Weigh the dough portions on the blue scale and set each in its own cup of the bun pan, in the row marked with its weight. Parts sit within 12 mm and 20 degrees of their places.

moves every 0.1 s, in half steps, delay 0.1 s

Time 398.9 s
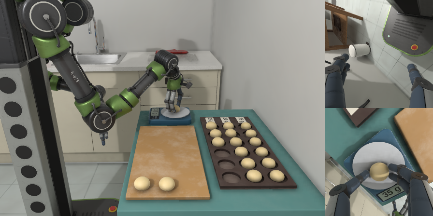C522 R512610526500600500448500414039t500471645i512528646m488527647e439596471 L423660541520576438476565572126t500575645i512426647m488426647e336573564

Rt500499500i500496500m500501500
Rt500501500i500500501m500499500
Rt500505499i500498500m500497499
Rt500509498i500496499m500494499
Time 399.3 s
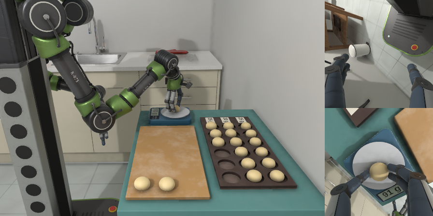C522 R512610526500600500448500414038t500471646i512527647m488527647e439596471 L423660541520576438476565572126t500575645i512426647m488426647e336573564

R500494497t500509497i500494498m500493498
R502484493t500509497i500493498m500492498
R511474475t500508498i500493498m500492498
R522470448
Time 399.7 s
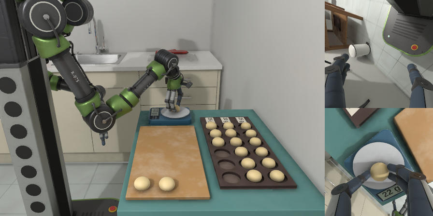C522 R512609526500600500448500414034t500475645i512526646m488526646e440596471 L423660542520576438476565572126t500575645i512426647m488426647e336573564

R536474421
R543484402
R548492392
R548498389
